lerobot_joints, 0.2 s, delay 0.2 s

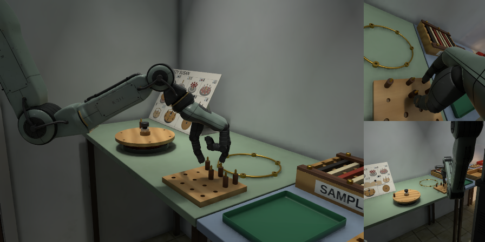R joints 38 14 104 -2 -78 3, 548 -358 83, 5 -4 -100, 74 -67 6, 22, tips 20 28 149, 20 85 150, 8 53 89, -13 49 80. Torso joints 610. Base. Camera -20 -947 380, 60 77 -23, 79 -62 1
{"j1.pos": 38.4, "j2.pos": 13.6, "j3.pos": 104.4, "j4.pos": -2.5, "j5.pos": -77.5, "j6.pos": 3.4, "grip.pos": 19, "thumb_x.pos": 19.6, "thumb_y.pos": 27.5, "thumb_z.pos": 148.6, "index_x.pos": 19.6, "index_y.pos": 84.8, "index_z.pos": 150.1, "middle_x.pos": 8.3, "middle_y.pos": 52.7, "middle_z.pos": 89.4, "ring_x.pos": -13.4, "ring_y.pos": 48.6, "ring_z.pos": 79.6, "t1.pos": 609.8, "forward.pos": 0.0, "left.pos": 0.0, "turn_left.pos": 0.0}

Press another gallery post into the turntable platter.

{"j1.pos": 38.4, "j2.pos": 12.8, "j3.pos": 102.5, "j4.pos": -2.5, "j5.pos": -74.9, "j6.pos": 3.6, "grip.pos": 13, "thumb_x.pos": 19.6, "thumb_y.pos": 32.5, "thumb_z.pos": 148.6, "index_x.pos": 20.6, "index_y.pos": 79.8, "index_z.pos": 150.1, "middle_x.pos": 8.2, "middle_y.pos": 52.9, "middle_z.pos": 89.1, "ring_x.pos": -13.4, "ring_y.pos": 48.3, "ring_z.pos": 79.4, "t1.pos": 609.8, "forward.pos": 0.0, "left.pos": 0.0, "turn_left.pos": 0.0}
